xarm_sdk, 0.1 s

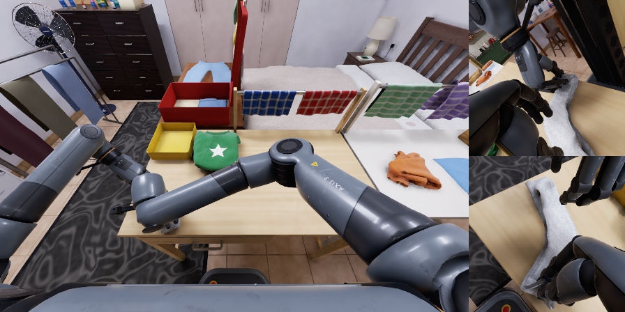R 309 235 818, -49 -10 -87, 84 24 -50, 0, tips 16 41 125, 24 54 126, 6 53 126, -13 47 121. L 421 344 863, -4 -9 -99, 38 92 -10, 45, tips 17 -16 123, 26 -78 125, 6 -78 124, -15 -78 121. Base. Head 0 50. Camera 127 0 1399, 64 0 -77, 0 -100 0
right.set_servo_cartesian([308.7, 234.5, 817.9, -150.2, -1.7, 104.8])
right.set_gripper_position(0)
right.move_thumb(15.7, 40.5, 124.7)
right.move_index(24.0, 53.7, 125.8)
right.move_middle(5.6, 53.2, 126.2)
right.move_ring(-12.6, 47.2, 120.6)
left.set_servo_cartesian([421.4, 344.1, 863.3, -174.3, 0.1, 157.6])
left.set_gripper_position(400)
left.move_thumb(16.6, -16.2, 123.3)
left.move_index(26.4, -77.7, 124.6)
left.move_middle(5.6, -78.0, 124.2)
left.move_ring(-15.4, -77.9, 121.1)
base.move(0.0, 0.0, 0.0)
head.move(0.0, 50.0)

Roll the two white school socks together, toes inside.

right.set_servo_cartesian([315.4, 236.6, 812.7, -142.4, -1.4, 104.6])
right.move_thumb(22.2, 79.8, 104.9)
right.move_index(22.1, 29.9, 114.6)
right.move_middle(5.6, 38.9, 119.0)
right.move_ring(-13.1, 47.1, 120.6)
left.set_servo_cartesian([421.4, 344.1, 863.1, -174.2, 0.1, 157.6])
left.set_gripper_position(401)
left.move_thumb(16.7, -16.0, 123.3)
left.move_index(26.3, -77.9, 124.7)
left.move_middle(5.6, -78.3, 124.2)
left.move_ring(-15.4, -77.5, 121.1)
base.move(0.0, 0.1, 0.0)
